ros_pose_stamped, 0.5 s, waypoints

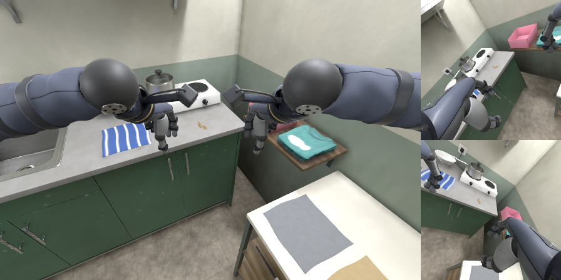R 490 -107 422, 3 5 -100, 100 7 4, 46, tips 14 16 124, 24 77 125, 7 78 125, -10 40 66, -21 39 60. L 491 104 422, 3 -6 -100, -100 7 -4, 47, tips 15 -16 125, 24 -78 125, 7 -78 126, -10 -40 66, -21 -39 60. Base. Head 0 40. Camera 136 0 721, 77 0 -64, 0 -100 0
right_pose: {position: {x: 0.4896, y: -0.1071, z: 0.4222}, orientation: {x: -0.683, y: -0.730, z: -0.029, w: 0.004}}
right_gripper: {position: 0.0463}
right_thumb: {thumb_x: 0.0145, thumb_y: 0.0164, thumb_z: 0.1242}
right_index: {index_x: 0.0238, index_y: 0.0775, index_z: 0.1253}
right_middle: {middle_x: 0.0066, middle_y: 0.0778, middle_z: 0.1253}
right_ring: {ring_x: -0.0097, ring_y: 0.0400, ring_z: 0.0661}
right_little: {little_x: -0.0212, little_y: 0.0394, little_z: 0.0595}
left_pose: {position: {x: 0.4911, y: 0.1043, z: 0.4223}, orientation: {x: 0.682, y: -0.731, z: 0.031, w: 0.007}}
left_gripper: {position: 0.0472}
left_thumb: {thumb_x: 0.0153, thumb_y: -0.0156, thumb_z: 0.1246}
left_index: {index_x: 0.0238, index_y: -0.0779, index_z: 0.1253}
left_middle: {middle_x: 0.0067, middle_y: -0.0777, middle_z: 0.1256}
left_ring: {ring_x: -0.0097, ring_y: -0.0401, ring_z: 0.0662}
left_little: {little_x: -0.0214, little_y: -0.0388, little_z: 0.0597}
base: {forward: 0.0000, left: 0.0000, turn_left: 0.000}
head: {pan: -0.001, tilt: 0.697}

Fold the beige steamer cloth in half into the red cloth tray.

right_pose: {position: {x: 0.4891, y: -0.1079, z: 0.4220}, orientation: {x: -0.683, y: -0.730, z: -0.029, w: 0.004}}
right_gripper: {position: 0.0461}
right_thumb: {thumb_x: 0.0146, thumb_y: 0.0167, thumb_z: 0.1243}
right_index: {index_x: 0.0237, index_y: 0.0772, index_z: 0.1253}
right_middle: {middle_x: 0.0065, middle_y: 0.0771, middle_z: 0.1252}
right_ring: {ring_x: -0.0097, ring_y: 0.0407, ring_z: 0.0659}
right_little: {little_x: -0.0208, little_y: 0.0396, little_z: 0.0587}
left_pose: {position: {x: 0.4909, y: 0.1043, z: 0.4224}, orientation: {x: 0.682, y: -0.730, z: 0.032, w: 0.007}}
left_gripper: {position: 0.0470}
left_thumb: {thumb_x: 0.0150, thumb_y: -0.0160, thumb_z: 0.1246}
left_index: {index_x: 0.0238, index_y: -0.0781, index_z: 0.1253}
left_middle: {middle_x: 0.0067, middle_y: -0.0778, middle_z: 0.1256}
left_ring: {ring_x: -0.0098, ring_y: -0.0401, ring_z: 0.0655}
left_little: {little_x: -0.0210, little_y: -0.0389, little_z: 0.0590}
base: {forward: -0.0006, left: 0.0001, turn_left: -0.313}
head: {pan: 0.001, tilt: 0.697}
